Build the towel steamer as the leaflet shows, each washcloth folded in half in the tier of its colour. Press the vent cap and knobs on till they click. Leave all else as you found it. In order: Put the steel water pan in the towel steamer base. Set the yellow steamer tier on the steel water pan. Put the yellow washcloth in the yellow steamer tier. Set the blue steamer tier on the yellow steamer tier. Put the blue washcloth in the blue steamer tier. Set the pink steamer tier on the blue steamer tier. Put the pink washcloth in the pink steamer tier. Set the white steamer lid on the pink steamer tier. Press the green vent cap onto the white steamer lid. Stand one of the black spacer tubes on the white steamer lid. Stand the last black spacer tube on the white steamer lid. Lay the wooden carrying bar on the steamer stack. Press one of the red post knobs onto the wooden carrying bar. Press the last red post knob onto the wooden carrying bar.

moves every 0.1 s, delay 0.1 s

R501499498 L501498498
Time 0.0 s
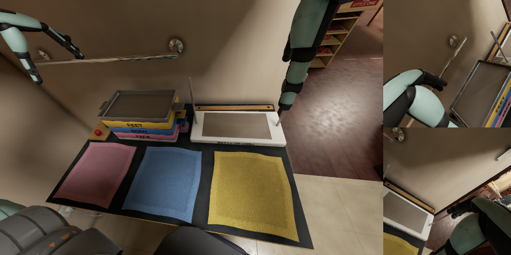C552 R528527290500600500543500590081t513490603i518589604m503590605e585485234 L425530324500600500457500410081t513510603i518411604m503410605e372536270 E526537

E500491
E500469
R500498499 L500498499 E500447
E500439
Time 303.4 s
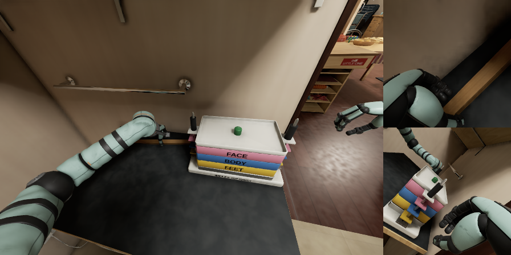C540 R606572325468594513416465542014t513526605i518553605m503553605e620559245 L459617369500600500493500400036t513485604i518436606m504436605e405581293 E514524

L499501499
hold
hold
hold
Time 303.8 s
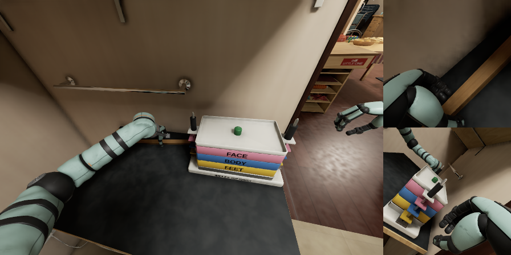C540 R606572325468594513416465542014t513526605i518553605m503553605e620559245 L459618369500600500493500400037t513486604i518436605m504436605e405581293 E514524

L500499499501500500500
L500500499502500499500
L499500499502500499500
L499500499502500500500
L499500499502500500500
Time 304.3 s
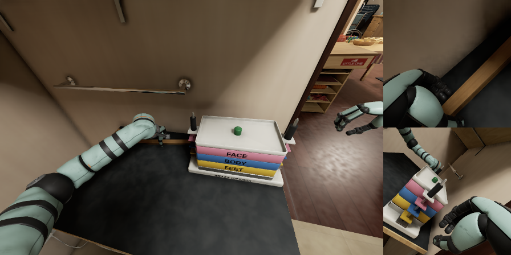C540 R606572325468594513416465542014t513526605i518553605m503553605e620559245 L459618370501600502493502400037t512486604i518436605m504436605e404582293 E514524

Lt500499500
hold
hold
Lt500495500i500505500m500505500
hold
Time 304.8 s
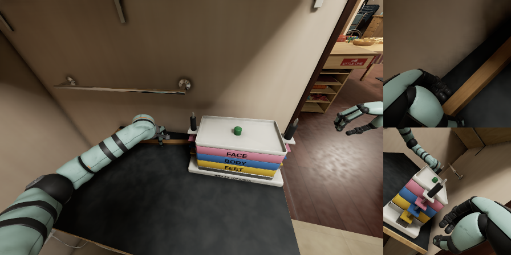C540 R606572325468594513416465542014t513526605i518553605m503553605e620559245 L459618370501600503493503400037t512486604i518436605m504436605e404582292 E514524

Lm500505500
Lt500495500i500505500m500505500
Lt500495500i500504500m500505500
Li500504500m500505500
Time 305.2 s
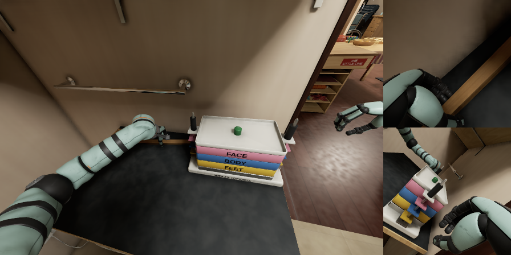C540 R606572325468594513416465542014t513526605i518553605m503553605e620559245 L459618370501600503493503400030t512485605i517442605m504442605e404582293 E514524

Lt500494500i500505500m500505500
Li500505500m500505500
Lt500493500i500505500m500505500
Lt500492500i500505500m500506500
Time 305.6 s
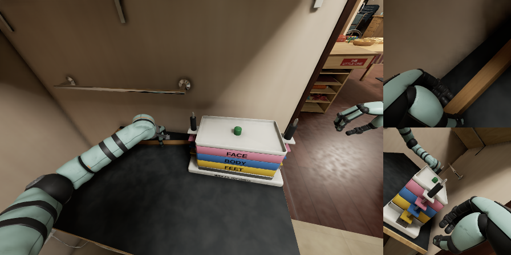C540 R606572325468594513416465542014t513526605i518553605m503553605e620559246 L459618370501600503493503400023t512484605i517447605m504448606e404582293 E514524

Lt500497500m500501500
Lt501491498i500503499m500502499
Lt501484496i500506497m500503497
Lt502479494i500509496m500505497
hold
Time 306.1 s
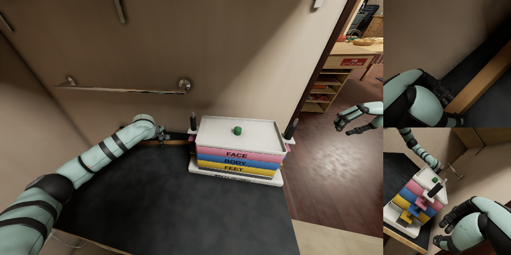C540 R606572325468594513416465542014t513526605i518553605m503553605e620559245 L459618370501600503493503400020t512483605i518450605m504450605e404582293 E514524

Lt502480495i499510497m500506498
hold
hold
hold
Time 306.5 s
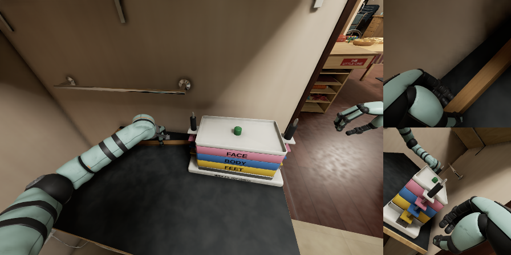C540 R606572325468594513416465542014t513526605i518553605m503553605e620559245 L459618370501600503493503400019t513481605i518450605m504450605e404582293 E514524

hold
L499499500
L498497500
L497493500
L495489500
L492486499
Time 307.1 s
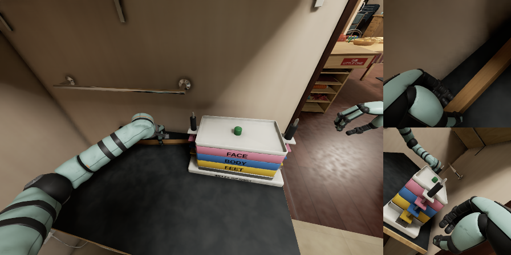C540 R605572325468594513416465542014t513526605i518553605m503553605e620559245 L458616370501600503493503400019t513481605i517449606m503450605e403581292 E514524

L491484498
L490484498
L492487498
L495492498
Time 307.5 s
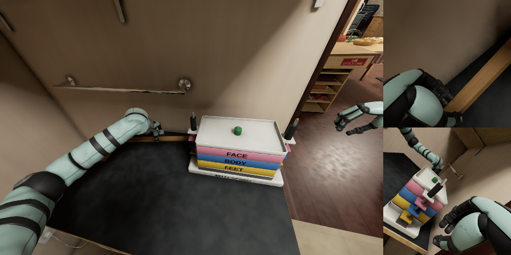C540 R606572325468594513416465542014t513526605i518553605m503553605e620559245 L455610370501600503493503400019t513481605i517449606m503449605e401578292 E514524

hold
L500498499
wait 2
Lt500481495i500511495
L498496496
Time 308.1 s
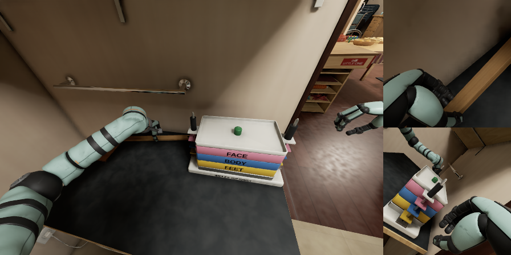C540 R605572325468594513416465542014t513526605i518553605m503553605e620559245 L454609369501600503493503400019t513481605i517449606m503449605e400577292 E514524

L495492490500502500500
L492486483500503500500
L489481477501505500500
L489476474501505500500
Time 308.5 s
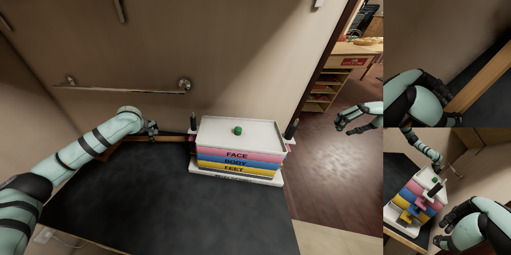C540 R605572325468594513416465542014t513526605i518553605m503553605e620559245 L452605364501600504489504401019t511481605i518450605m503449606e396576289 E514524

L491472475500504500500
L493469479499504500500
L495467482499503500500
L496466483500503499500t503481495i499511497m500507497
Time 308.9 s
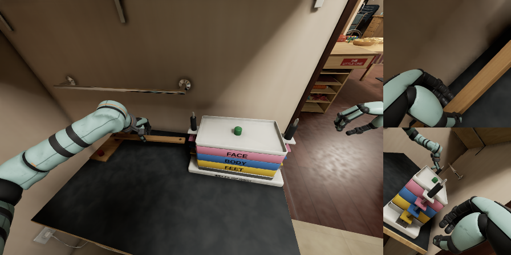C540 R606572325468594513416465542014t513526605i518553605m503553605e621559245 L448594355501600504483505402019t511481605i518450605m503449606e387568284 E514524

L497465482
L497465482499502500500
L497465483499503500500
L500466483
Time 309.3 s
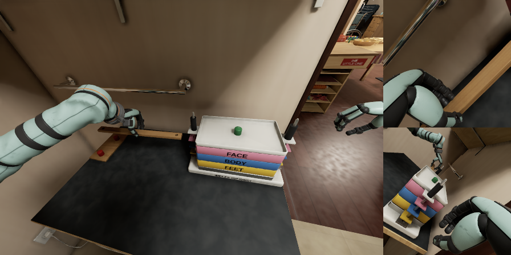C540 R606572325468594513416465542014t513526605i518553605m503553605e621559245 L447579348501600504479505402019t512481605i518450606m503449605e383558281 E514524

L504467483500502500500
L511470484500502500500
L520475486
L528480488500501500500
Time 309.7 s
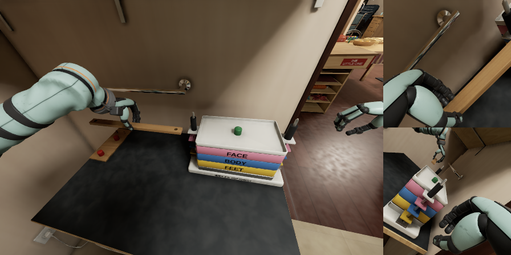C540 R606572325468594513416465542014t513526605i518553605m503553605e621559245 L450566341502600504477505403019t512481605i518450606m503449605e382549281 E514524

L532485490
L534488490
L534488490500501500500
L534488490
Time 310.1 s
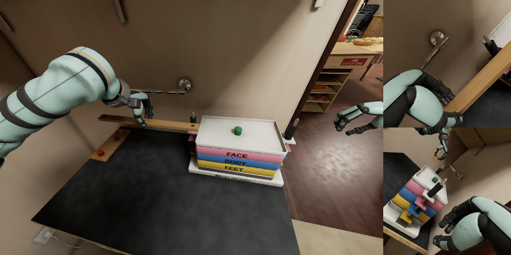C540 R606572325468594513416465542014t513526605i518553605m503553605e620559245 L464561336501600504476505403019t512481605i518450606m503449605e390546290 E514524

L534488491
L533488491e529495520
L533488491
L534489491500501499500
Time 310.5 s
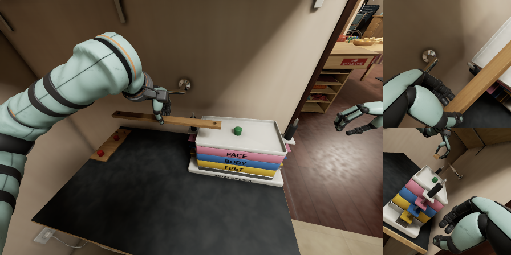C540 R606572325468594513416465542014t513526605i518553605m503553605e620559245 L481556333501600504475504403019t512481605i518450606m503449605e406541300 E514524

L534490492
L535491494
L535492496
L535494498e537498511
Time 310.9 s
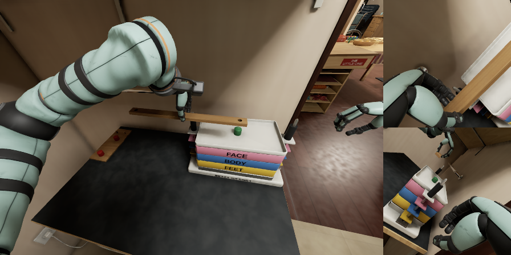C540 R606572325468594513416465542014t513526605i518553605m503553605e620559245 L495553330501600504475504403019t512481605i518450606m503449605e416536305 E514524

L535496500e537502510
L535498502
L535498502
L534497502
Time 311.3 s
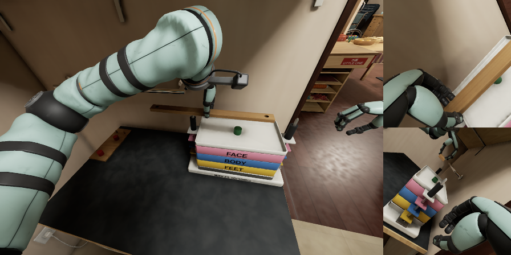C540 R605572325468594513416465542014t513526605i518553605m503553605e620559245 L511551331501600504475504403019t512481605i518450606m503449605e432534308 E514524

L534498502
L534500504
L533502506e536510499
L527504508
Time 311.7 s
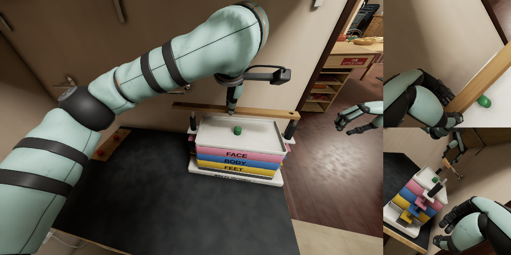C540 R605572325468594513416465542014t513526605i518553605m503553605e620559245 L527552333501600504475504403019t512481605i518450606m503449605e447533309 E514524

L518506510
L508506508
L501502503i499512495m501507497
hold
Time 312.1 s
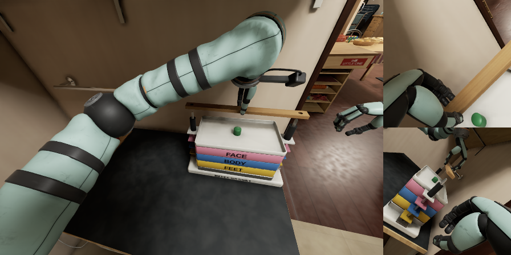C540 R605572325468594513416465542014t513526605i518553605m503553605e620559245 L534555336501600504474504403019t512481605i518450606m503449605e456537308 E514524

hold
L499498499
L499500500
L499501500501500499500
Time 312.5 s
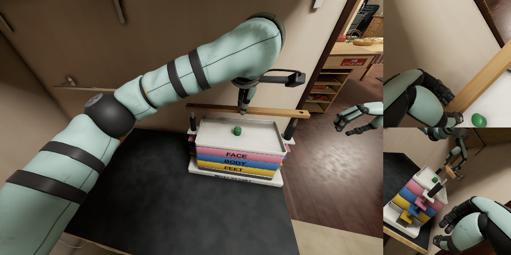C540 R605572325468594513416465542014t513526605i518553605m503553605e620560245 L534555337502600504474504403019t512481605i517450605m504449605e457537308 E514524

L498502500501501498500
L498503500500501497500
L498503500
L499503499
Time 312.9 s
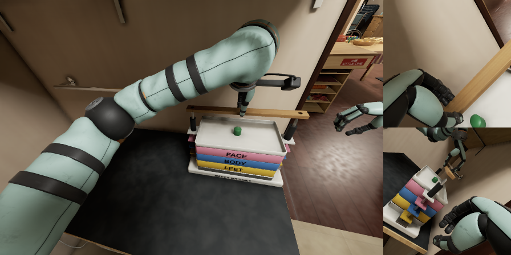C540 R605572325468594513416465542014t513526605i518553605m503553605e620559245 L534557337505600505474506404019t512481605i517450605m504449605e455540309 E514524

L499503499
L499503499
L498502499
hold
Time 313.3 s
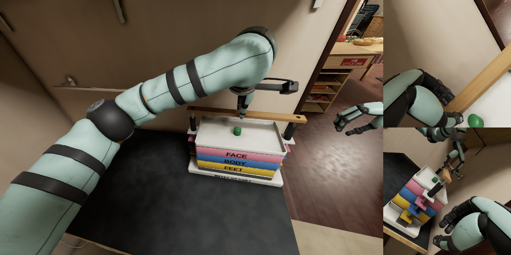C540 R605572325468594513416465542014t513526605i518553605m503553605e620559245 L534559337505600504474506404019t512481605i517450605m504449605e455541309 E514524

hold
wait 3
L499497499
L498496498
L498496497500499500500
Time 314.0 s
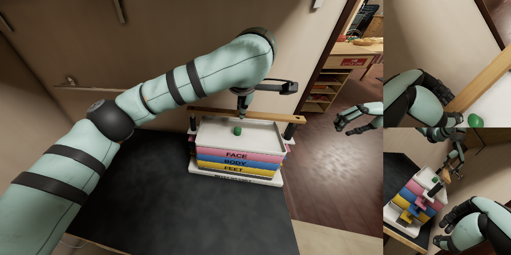C540 R605572325468594513416465542014t513526605i518553605m503553605e620559245 L534559337505600504474506404019t512481605i517450605m504449605e455541309 E514524

L498498497500498500500
L498499497500498500500
hold
L499498498500499500500
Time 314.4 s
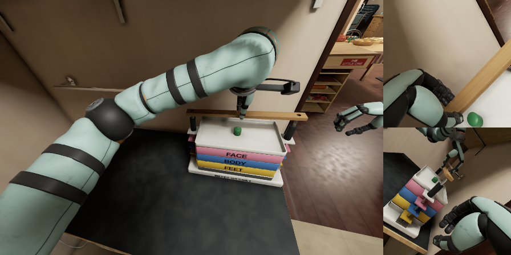C540 R605572325468594513416465542014t513526605i518553605m503553605e620560245 L534559336504600505476505403019t512481605i517450605m504449605e455540309 E514524

hold
hold
hold
L498499499
L498500499501500500500
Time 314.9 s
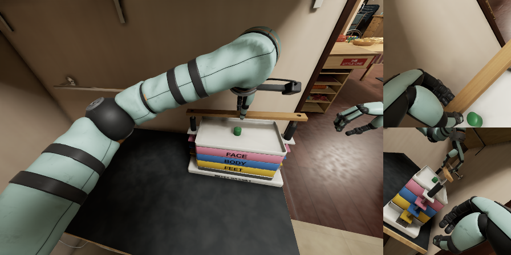C540 R605572325468594513416465542014t513526605i518553605m503553605e620559245 L534558336504600505477505403019t512481605i517450605m504449605e455540309 E514524

L499502499501500501500
L499502498501501502500
L499502498
L499503499
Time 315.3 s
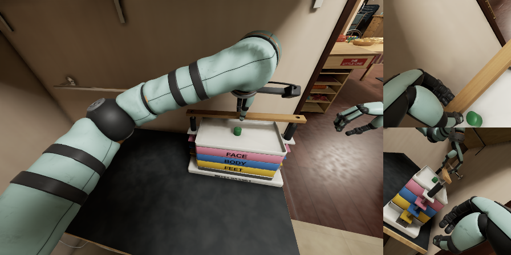C540 R605572325468594513416465542014t513526605i518553605m503553605e620559245 L534560336503600506476506403019t512481605i517450605m504449605e455540309 E514524

L499503499
L499503499
L499503499
L498504499
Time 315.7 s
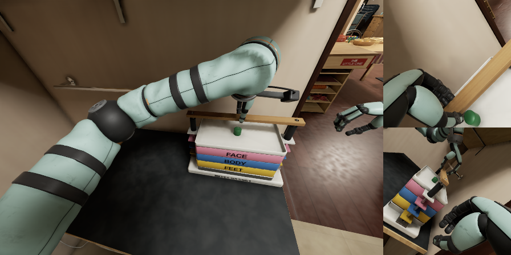C540 R605572325468594513416465542014t513526605i518553605m503553605e620559245 L534562336502600506476506403019t512481605i517450605m504449605e455542309 E514524

L498504498
L499503499
L499502499
hold
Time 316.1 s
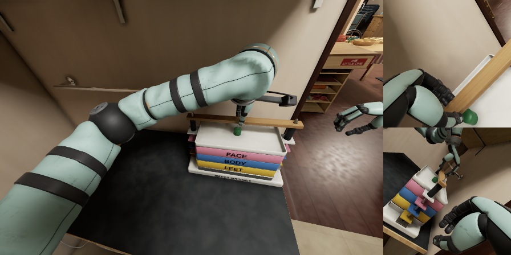C540 R605572325468594513416465542014t513526605i518553605m503553605e620559245 L534564336502600506476506403019t512481605i517450605m504449605e455543309 E514524

hold
hold
Lt501490498i500506498m500503499
Lt500499500i500500501m500501500
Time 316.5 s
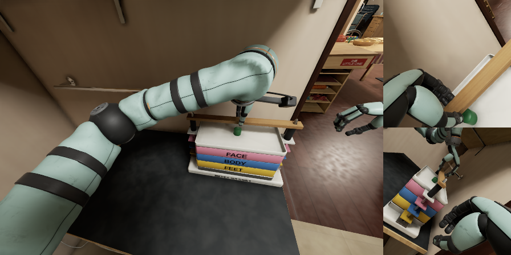C540 R605572325468594513416465542014t513526605i518553605m503553605e620560245 L534564336502600506476506403019t512481605i517450605m504449605e455543309 E514524

Lt500501500i500499500m500499500
Lt500502500i500499500m500498500
Lt500502500i500498499m500498500
Lt500502500i500497500m500497500
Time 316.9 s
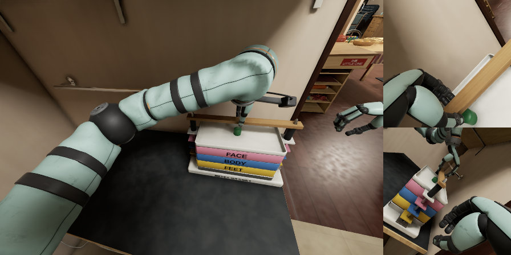C540 R605572325468594513416465542014t513526605i518553605m503553605e620560245 L534565336502600506476506403022t512483605i517448606m504448606e455543309 E514524

Lt500507500i500489500m500489500
Lt501506500i500489500m500489500
Lt501502500
Lt501498500
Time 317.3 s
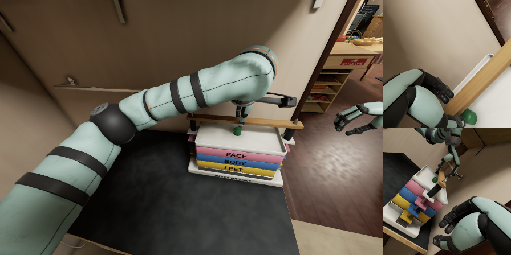C540 R605572325468594513416465542014t513526605i518553605m503553605e620559245 L534565336502600506476506403036t512488605i518440606m504440606e455543309 E514524

hold
hold
hold
hold
L498489498499500501500
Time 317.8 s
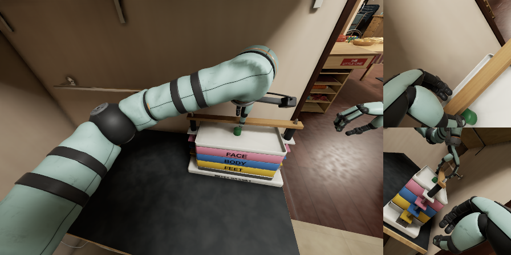C540 R605572325468594513416465542014t513526605i518553605m503553605e620559245 L534565336502600506476506403038t513486605i518436605m504436606e455543309 E514524

L497480497497500501500
L490474495496500501500
L479473493497501501500
L468481491498502501500
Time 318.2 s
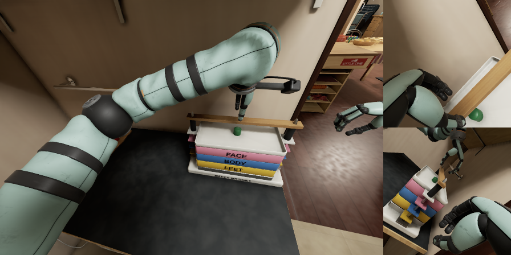C540 R605572325468594513416465542014t513526605i518553605m503553605e620560245 L531557335501600502475502403038t513486605i518436605m504436606e455538309 E514524

L461489490499503501500e467500503
L458494490499503500500
L459495491499503500500
L458495491
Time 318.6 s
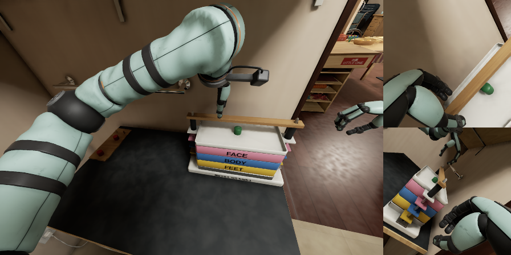C540 R605571325468594513416465542014t513526605i518553605m503553605e620559245 L515552331501600501471501404038t513486605i518436605m504436606e440535309 E514524

L458497492500502501500
L458501496500503501500e462510493
L458505499499503500500e462518492
L458509503499502500500
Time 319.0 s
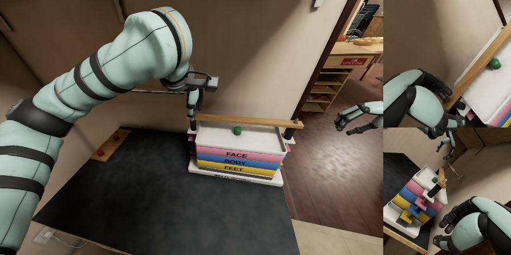C540 R605572325468594513416465542014t513526605i518553605m503553605e620560245 L498552329500600501467501405038t513486605i518436605m504436606e423536307 E514524

L459512505500502501500
L460512506500502501500
L461512506
L461512506500502500500e470520482
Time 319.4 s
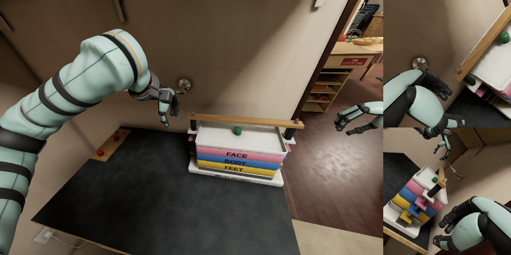C540 R605572325468594513416465542014t513526605i518553605m503553605e620559245 L480558332500600501465501406038t513486605i518436605m504436606e406544301 E514524

L461512506e471520480
L461513507499502500500e474516479
L461513507e474513477
L461513506500501501500e476512476
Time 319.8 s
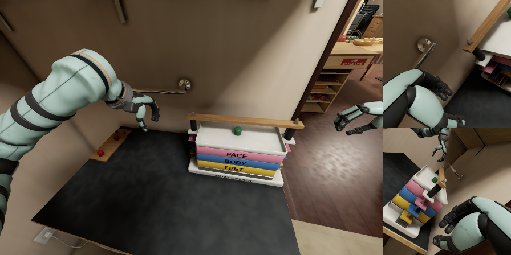C540 R606572325468594513416465542014t513526605i518553605m503553605e620559245 L463564335501600500462500408038t513486605i518436605m504436606e392551291 E514524

L462513506
L462515506
L462517507
L463518507500498500500e487514480
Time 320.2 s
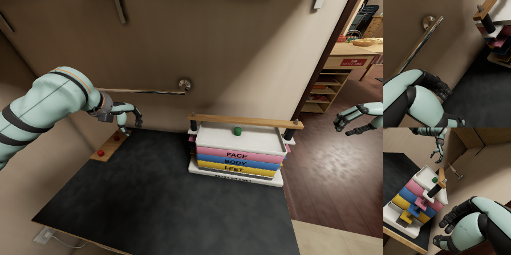C540 R606572325468594513416465542014t513526605i518553605m503553605e620560245 L447571339500600500461500408038t513486605i518436605m504436606e381555280 E514524

L464519507500497500500e490517482
L465519506500496501500e492517484
L465519506500496501500e494516486
L465519506500497500500e495519486
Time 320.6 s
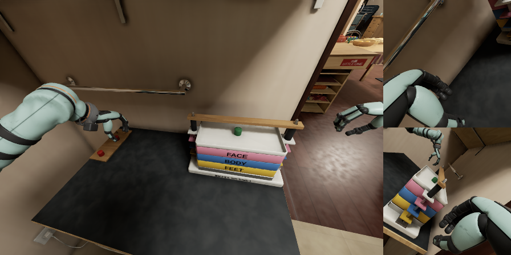C540 R606572325468594513416465542014t513526605i518553605m503553605e621559245 L431579342500600500465500406038t513486605i518436605m504436606e376561270 E514524

L465519506500497500500e497519488
L464519506500496501500e499518490
L465519507500496501500
L465519506500497501500
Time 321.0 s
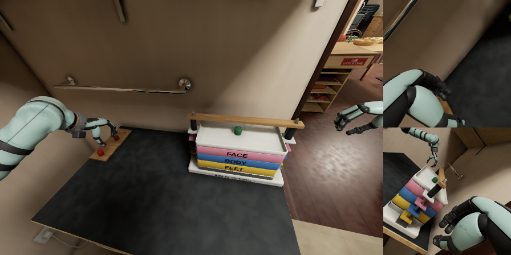C540 R606572325468594513416465542014t513526605i518553605m503553605e621559245 L415588345501600500470500405038t513486605i518436605m504436606e373569264 E514524

L465519506500497501500
L466518507501496501500
L466519508501496501500e505516499
L469521510500498500500
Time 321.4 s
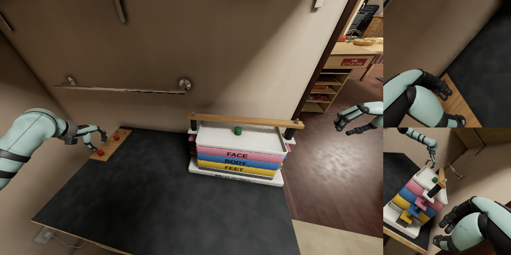C540 R606572325468594513416465542014t513526605i518553605m503553605e621559245 L400597349500600501475501403038t513486605i518436605m504436606e373575260 E514524

L474523512500499500500
L484521509
L494518504
L499509500
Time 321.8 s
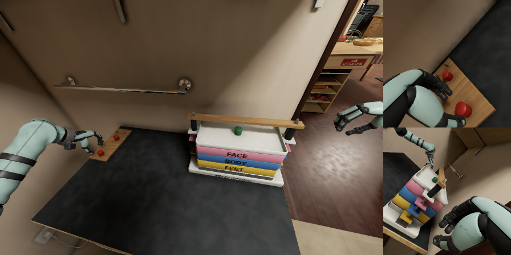C540 R606572325468594513416465542014t513526605i518553605m503553605e621559245 L390607353501600500476500403038t513486605i518436605m504436606e376581261 E514524

L500501499
L501498499
hold
hold
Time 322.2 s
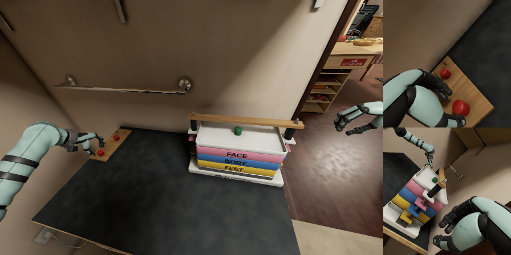C540 R606572325468594513416465542014t513526605i518553605m503553605e621559245 L390609354500600500476500403038t513486605i518436605m504436606e377583261 E514524

hold
hold
L501498499
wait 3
L500503499
L501508498
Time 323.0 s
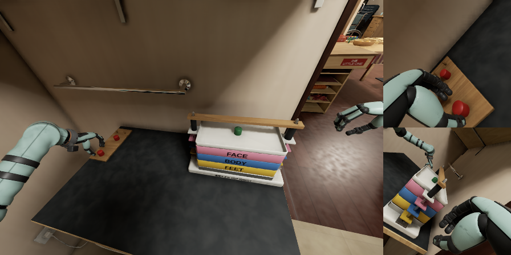C540 R606572325468594513416465542014t513526605i518553605m503553605e621559245 L390609354500600500476500403038t513486605i518436605m504436606e377583261 E514524

L501511498
L500510499
L500505499
hold
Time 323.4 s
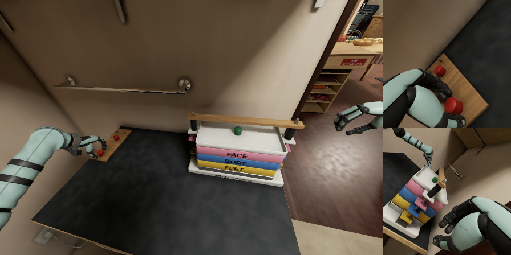C540 R606572325468594513416465542014t513526605i518553605m503553605e621559245 L390614354500600500476500403038t513486605i518436605m504436606e378585260 E514524

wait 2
Lt500493500i500505500m500506500
hold
Li500505500m500506500
Lt500494500i500505500m500506500
